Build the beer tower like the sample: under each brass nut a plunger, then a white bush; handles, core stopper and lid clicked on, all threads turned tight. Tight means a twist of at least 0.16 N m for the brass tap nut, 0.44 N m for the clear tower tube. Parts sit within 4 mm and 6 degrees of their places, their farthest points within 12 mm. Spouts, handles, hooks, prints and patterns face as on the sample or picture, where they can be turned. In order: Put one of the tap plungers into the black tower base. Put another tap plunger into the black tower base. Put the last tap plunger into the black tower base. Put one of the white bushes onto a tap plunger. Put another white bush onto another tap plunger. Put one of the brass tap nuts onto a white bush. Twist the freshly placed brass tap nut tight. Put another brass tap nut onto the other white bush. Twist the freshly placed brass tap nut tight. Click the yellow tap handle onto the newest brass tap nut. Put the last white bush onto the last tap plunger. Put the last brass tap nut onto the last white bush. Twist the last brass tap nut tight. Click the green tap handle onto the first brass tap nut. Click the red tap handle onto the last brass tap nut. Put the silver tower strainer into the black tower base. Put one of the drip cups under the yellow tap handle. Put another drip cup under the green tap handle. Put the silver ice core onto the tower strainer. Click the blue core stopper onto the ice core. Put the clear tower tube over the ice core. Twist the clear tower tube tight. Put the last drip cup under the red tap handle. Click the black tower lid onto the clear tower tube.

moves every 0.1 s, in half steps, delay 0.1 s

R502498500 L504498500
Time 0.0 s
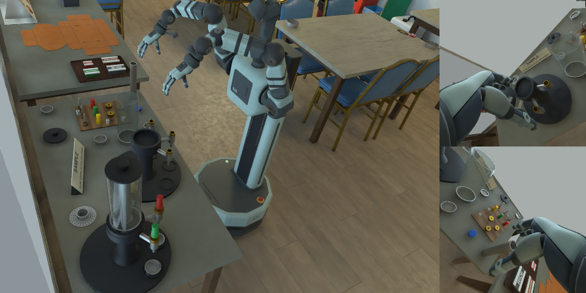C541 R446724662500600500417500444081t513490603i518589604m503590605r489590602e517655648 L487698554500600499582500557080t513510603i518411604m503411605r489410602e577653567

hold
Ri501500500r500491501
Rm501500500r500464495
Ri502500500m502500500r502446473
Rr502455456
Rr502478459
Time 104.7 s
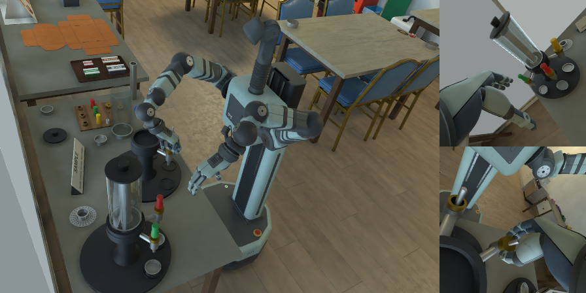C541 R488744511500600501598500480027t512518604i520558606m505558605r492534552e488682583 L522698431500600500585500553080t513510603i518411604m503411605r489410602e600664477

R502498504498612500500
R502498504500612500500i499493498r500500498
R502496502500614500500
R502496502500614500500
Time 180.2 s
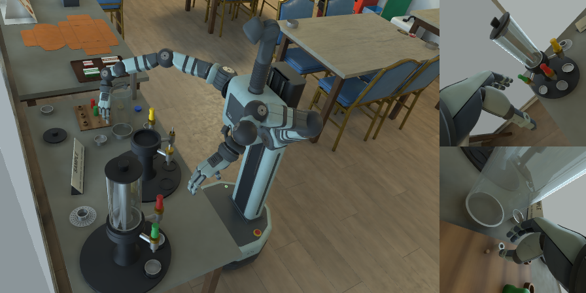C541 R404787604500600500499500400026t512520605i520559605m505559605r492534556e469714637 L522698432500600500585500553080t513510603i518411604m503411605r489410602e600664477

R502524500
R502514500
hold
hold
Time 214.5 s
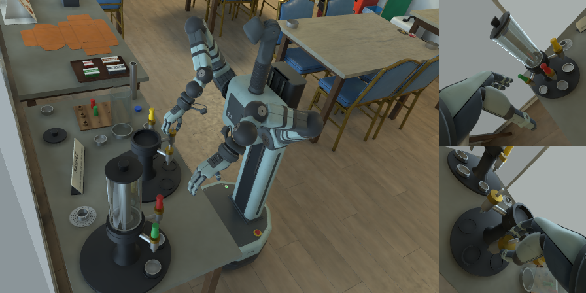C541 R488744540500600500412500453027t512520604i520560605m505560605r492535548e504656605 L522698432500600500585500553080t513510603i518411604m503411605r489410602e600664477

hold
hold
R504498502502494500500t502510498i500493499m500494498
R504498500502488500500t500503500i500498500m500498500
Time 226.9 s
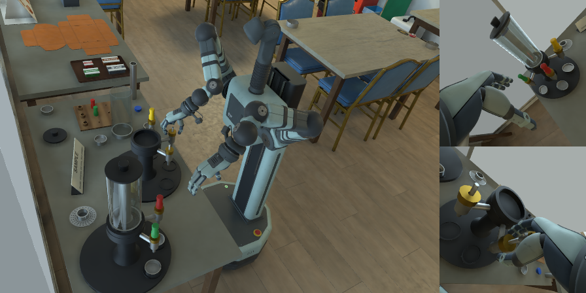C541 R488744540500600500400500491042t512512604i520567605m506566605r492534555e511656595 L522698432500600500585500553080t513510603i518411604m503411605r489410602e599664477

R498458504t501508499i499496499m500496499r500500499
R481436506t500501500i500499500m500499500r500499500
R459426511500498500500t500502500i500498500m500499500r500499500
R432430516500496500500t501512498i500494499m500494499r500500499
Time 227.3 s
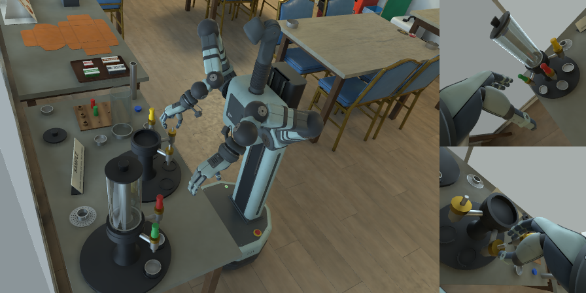C541 R483732541500600500400500490036t513516604i520564605m505564605r492533555e513653601 L522698432500600500585500553080t513510603i518411604m503411605r489410602e599664477

R412442521500496500500t500501500i500499500m500499500r500501500
R400454524500496500500t500505499i500497500m500497500e467510535
R395462527500496502500t499494501i500502501m500502501r500500501e463514529
R395472531500496502500
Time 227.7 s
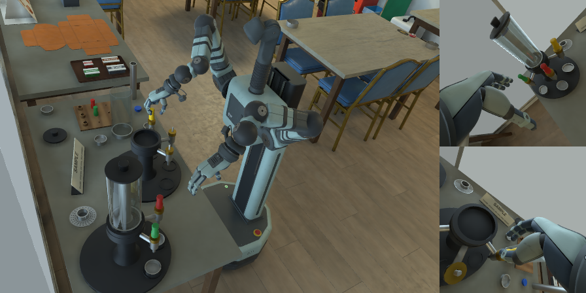C541 R463722545501600500401501487028t513520604i520561605m506561605r492534555e507654610 L522698432500600500585500553080t513510603i518411604m503411605r489410602e599664477

R397478534
R395484537500496500500
R395486537
R394492541498496502500
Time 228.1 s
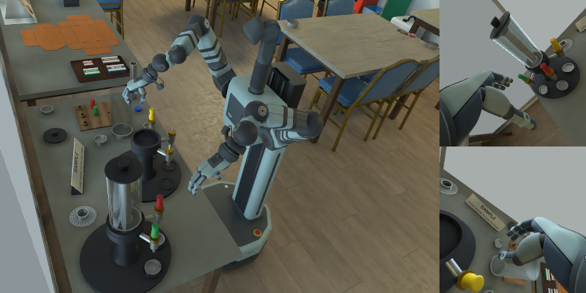C541 R441718553501600501401501485033t512516604i520562605m506562605r492534556e500658613 L522698432500600500585500553080t513510603i518411604m503411605r489410602e599664477

R396496543498496502500
R400500548500494502500
R401502552
R403508556500496500500
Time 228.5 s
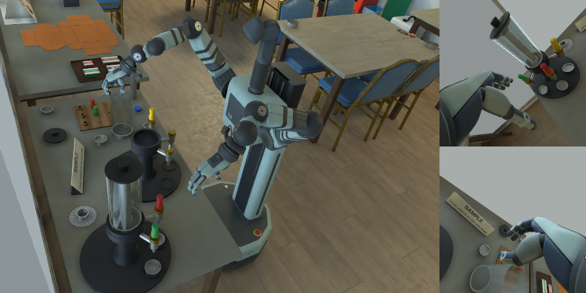C541 R419718562500600500402500482033t512516604i520562605m506563605r492534556e493663615 L522698432500600500585500553080t513510603i518411604m503411605r489410602e600664477

R407514558498496500500
R408520563500494502500
R414524567500494502500
R422532572500494500500
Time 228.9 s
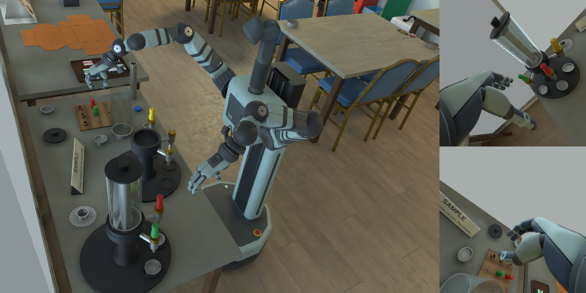C541 R400722575500600500402500478034t512516605i520562606m506563605r492534556e485671616 L522698432500600500585500553080t513510603i518411604m503411605r489410602e600664477

R429538576498494500500
R439548581498494502500
R449554584500496502500
R463562583500496502500
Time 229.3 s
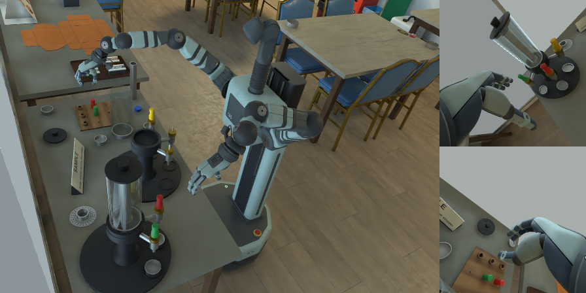C541 R387732592500600500403500474034t512516605i520562606m506563605r492534556e478680621 L521698432500600500585500553080t513510603i518411604m503411605r489410602e600664477

R477570580500494502500
R492580578500494500500
R500586568500494500500
R507594559
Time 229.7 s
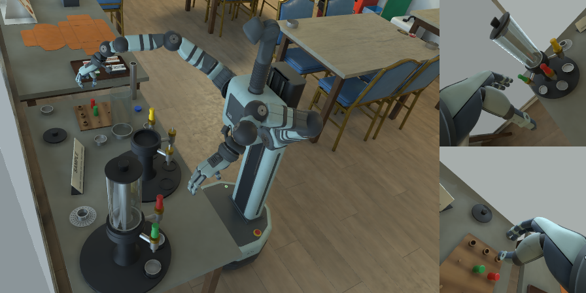C541 R384749608500600500405500470034t512516605i520562606m506563605r492534556e475688632 L522698432500600500585500553080t513510603i518411604m503411605r489410602e600664477

R514598551500496502500e492544551
R515600537e491550541
R512598525500498500500
R509580513
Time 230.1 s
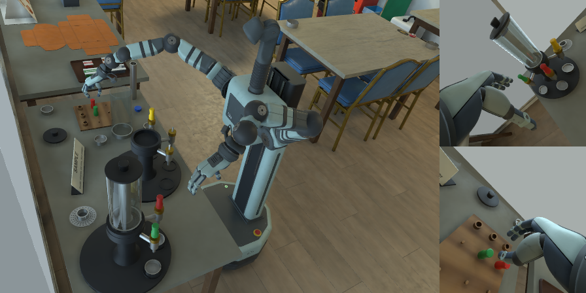C541 R386770616500600500405500468034t512516605i520562606m506563605r492534556e474697641 L522698432500600500585500553080t513510603i518411604m503411605r489410602e600664477

R506558504
R504530500
hold
hold
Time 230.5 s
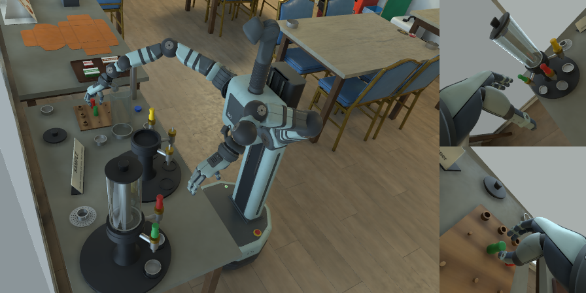C541 R387778617500600501405500467034t512516605i520562606m506563605r492534556e473701641 L521698432500600500585500553080t513510603i518411604m503411605r489410602e600664477

hold
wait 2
R502496498
R502496496
hold
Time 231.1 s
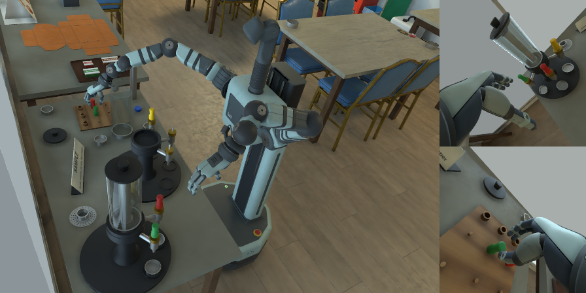C541 R387778616500600500405500467034t512516605i520562606m506563605r492534556e473701641 L521698432500600500585500553080t513510603i518411604m503411605r489410602e600664477

hold
hold
R502512504
R499526506498500500500
R499538506
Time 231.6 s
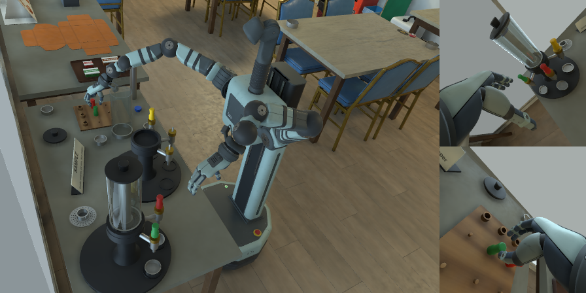C541 R386780616500600500405500467034t512516605i520562606m506563605r492534556e472703641 L522698432500600500585500553080t513510603i518411604m503411605r489410602e600664477

R502540502
R504536500
R504530500
R502516500
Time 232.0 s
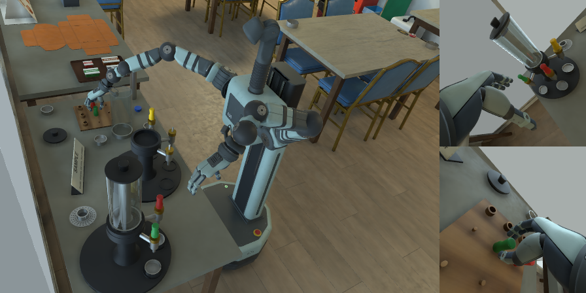C541 R386788617500600500405500467034t512516605i520562606m506563605r492534556e471707640 L521698432500600500585500553080t513510603i518411604m503411605r489410602e600664477

R502504500
hold
Rt500503500i500498500m500498500
Rt500506500i500494500m500495500
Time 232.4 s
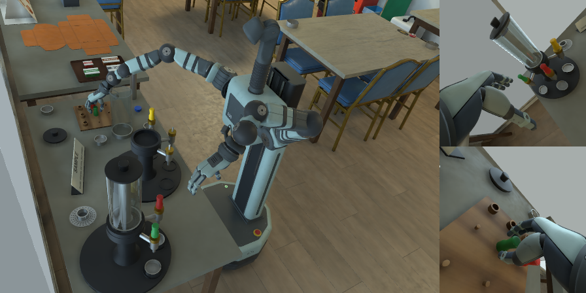C541 R386789617500600500405500467033t512517605i520562606m506562605r492534556e471708640 L521698432500600500585500553080t513510603i518411604m503411605r489410602e600664477

R502500500
Rt500505500i500494500m500495500
Rt500504500i500494500m500495500
Rt500504500i500494500m500495500
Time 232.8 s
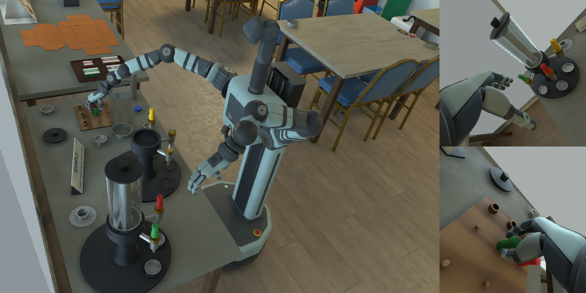C541 R386790617500600500405500467020t512523605i520555606m505556605r492534556e471708640 L521698432500600500585500553080t513510603i518411604m503411605r489410602e600664477

Rt500504500i500494500m500495500
Rt500505500i500494500m500495500
Rt500501499i500498499m500499499
Rt501506498i499497498m500498498r500500499
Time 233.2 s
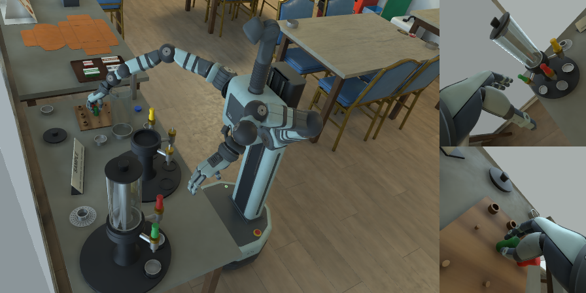C541 R386789617500600500405500467014t512524605i520550606m506553606r492534556e471708640 L522698432500600500585500553080t513510603i518411604m503411605r489410602e600664477

Rt501511497i499496498m499496498r500500497
Rt501513496i499495498
Rt501512497
Ri499494498m500494498r500500498
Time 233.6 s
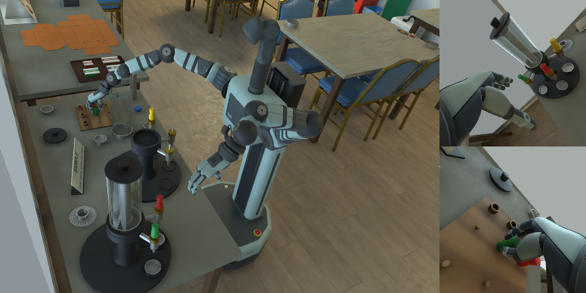C541 R386790617500600500405500467013t512526604i520550605m505553605r492534553e471708640 L522698432500600500585500553080t513510603i518411604m503411605r489410602e600664477

Rr500500498
Rr500500498
hold
R502496500r500500498
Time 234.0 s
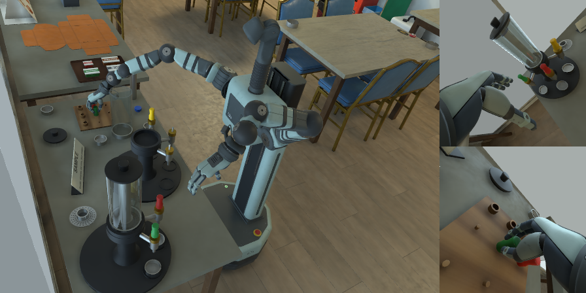C541 R386790617500600500405500467013t512526604i520550605m505553605r492534551e471708640 L521698432500600500585500553080t513510603i518411604m503411605r489410602e600664477

R502482500
R502462500
R502434500r500501498
R504414496500498500500
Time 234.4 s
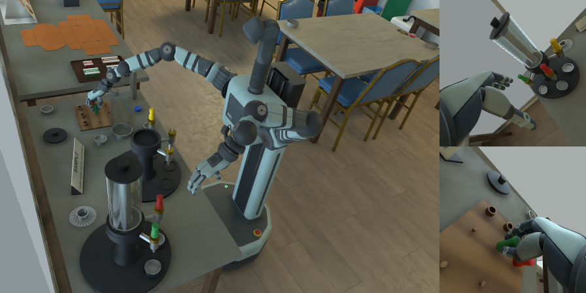C541 R386783617500600500405500467012t512526604i520550605m505553605r492534549e472704641 L521698432500600500585500553080t513510603i518411604m503411605r489410602e600664477

R503398490500494500500
R504390480502488500500
R506390470502486500500r500501499
R513392461500484500500
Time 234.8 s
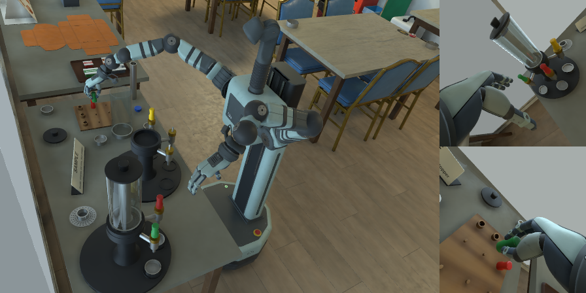C541 R386761613500600500408500461012t512526604i520550605m505553605r492535548e475692640 L521698432500600500585500553080t513510603i518411604m503411605r489410602e600664477

R520400450500482500500
R529408440500480500500
R540418431500480500500e516460481
R546428428500480500500
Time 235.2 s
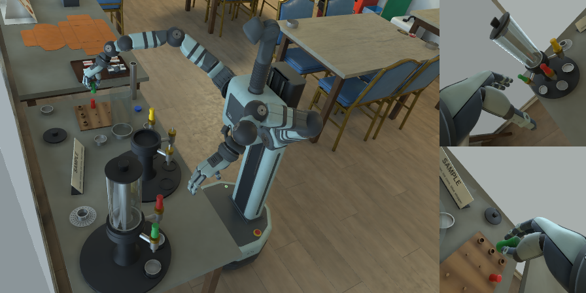C541 R392742601500600500414500449012t512526604i520550605m505553605r492536547e479682636 L521698432500600500585500553080t513510603i518411604m503411605r489410602e600664477

R555436422500480500500
R563446421500480500500
R569452419500482500500
R571458420500482500500
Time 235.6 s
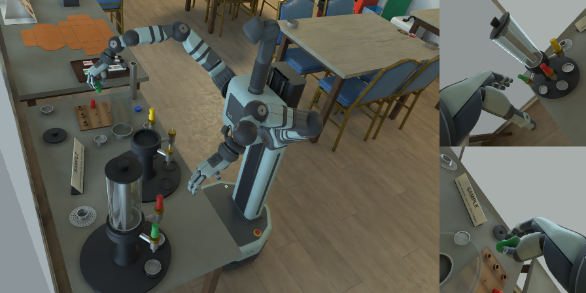C541 R403730584500600500422500437012t512526604i520550605m505553605r492536547e484674634 L521698432500600500585500553080t513510603i518411604m503411605r489410602e600664477

R575466422500482500500
R577470424500484500500
R579474424500484500500
R581476424500484500500e515482483
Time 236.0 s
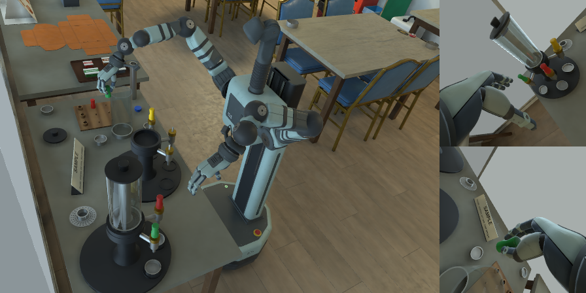C541 R419724567500600500430500428012t512526604i520550605m505553605r492536547e489667631 L522698432500600500585500553080t513510603i518411604m503411605r489410602e600664477

R585478425500484498500
R584482429500484498500
R588486429500484500500m500493497r500501500
R588488431498486500500
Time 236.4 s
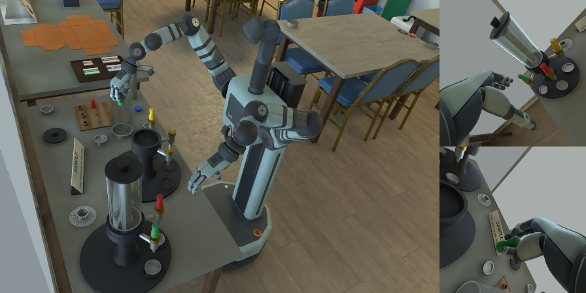C541 R436720551500600500439500421012t512526604i520550605m505553605r492536547e493663627 L522698432500600500585500553080t513510603i518411604m503411605r489410602e599664477

R588488431498486500500
R588490431500486500500
R590494431500486500500
R592498433500486498500
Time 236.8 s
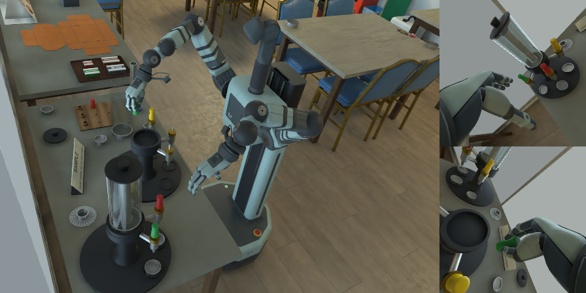C541 R455718536500600500447500415012t512526604i520550605m505553605r492537547e498659621 L522698432500600500585500553080t513510603i518411604m503411605r489410602e599664477

R592500437500486498500
R594502438498486500500e511494459
R591506439498486500500e510496457
R591512441500486500500e512498451
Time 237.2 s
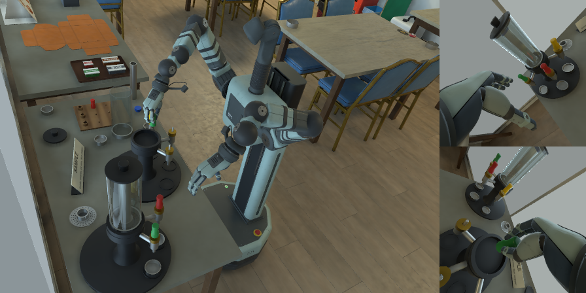C541 R474719522500600500456500410012t512526604i520550605m505553605r492537547e501657612 L522698432500600500585500553080t513510603i518411604m503411605r489410602e599664477

R583522447500486500500e512500451
R570532458498486500500
R542536475
R517532493
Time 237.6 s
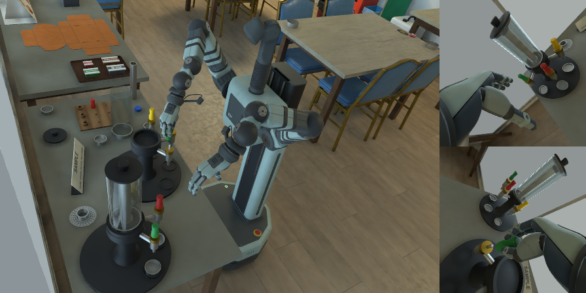C541 R488725512500600500464500407012t512526604i520550605m505553605r492537547e503658604 L522698431500600500585500553080t513510603i518411604m503411605r489410602e599664477

R504520502
R500508504
R500500502500500500500
hold
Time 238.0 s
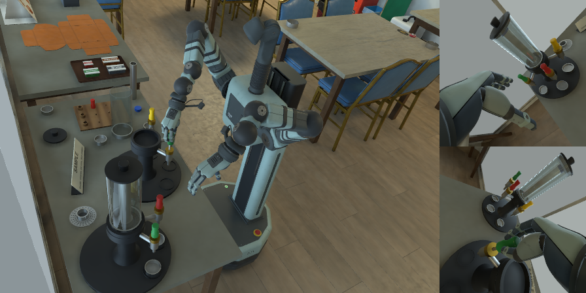C541 R488728512500600500464500407012t512526604i520550605m505553605r492537547e502658603 L522698432500600500585500553080t513510603i518411604m503411605r489410602e599664477

hold
R500500504498500504500
R502504504496500506500
R502506504
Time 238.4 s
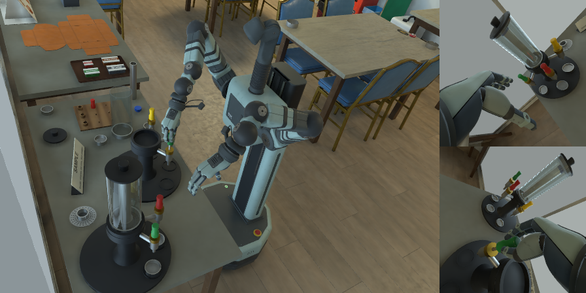C541 R488728512498600498464498407012t512526604i520550605m505553605r492537547e502658603 L522698432500600500585500553080t513510603i518411604m503411605r489410602e599664477

R502506502500500502500
R500508502
R500508502
R502506504
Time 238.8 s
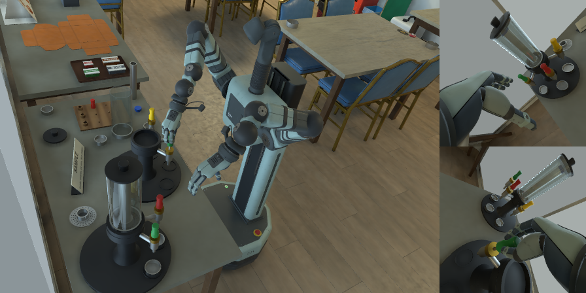C541 R488730512497600498464497407012t512526604i520550605m505553605r492537547e502658602 L522698432500600500585500553080t513510603i518411604m503411605r489410602e599664477

R502506504
hold
hold
hold
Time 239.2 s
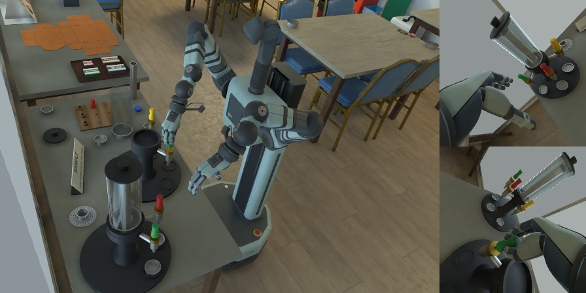C541 R488731512497600498464497407012t512526604i520550605m505553605r492537547e502659602 L522698432500600500585500553080t513510603i518411604m503411605r489410602e599664477

hold
hold
R501500506
hold
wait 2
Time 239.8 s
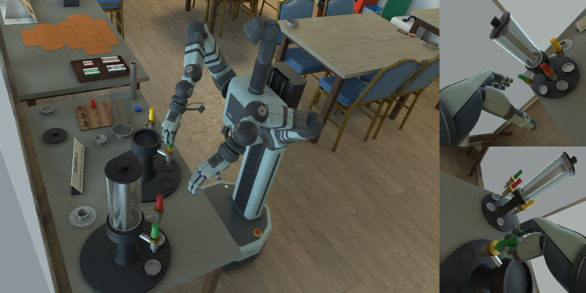C541 R488731512497600498464497407013t512526604i520550605m505553605r492537547e502659603 L522698432500600500585500553080t513510603i518411604m503411605r489410602e599664477

R500506502t503516495i498493498m499490495
R500514502t503520493i498491497m499488494
R502518504t503521492i498490497m499487494
R502518504
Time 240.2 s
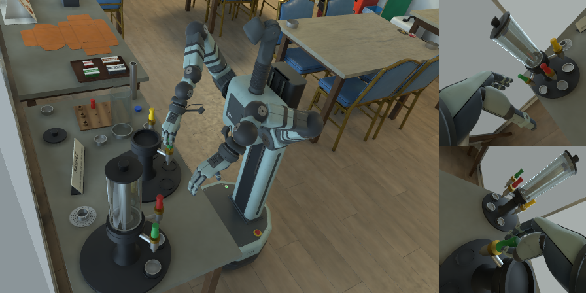C541 R488733512497600498464497407011t513528604i520550605m504553605r492537547e501659602 L522698432500600500585500553080t513510603i518411604m503411605r489410602e599664477

R501520506500500500500t501519493
R499526506
R499530506
R499532506t502520492i498490496m501490496
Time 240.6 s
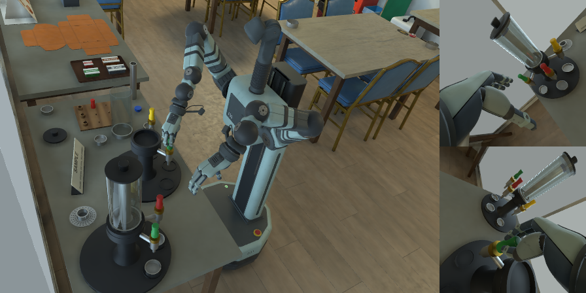C541 R488734512496600496464495407011t513528604i520549605m504553605r492537547e500660602 L522698432499600500585500553080t513510603i518411604m503411605r489410602e599664477

hold
hold
R499522506
R499514506
R499508506
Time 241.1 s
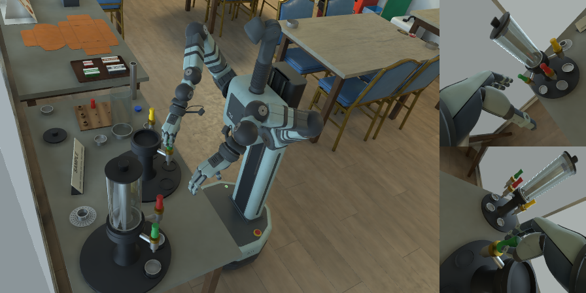C541 R488734512496600497464496407011t513528604i519549605m505553605r492537547e500660601 L522698432500600500585500553080t513510603i518411604m503411605r489410602e599664477

R501504506
R501502506
hold
hold
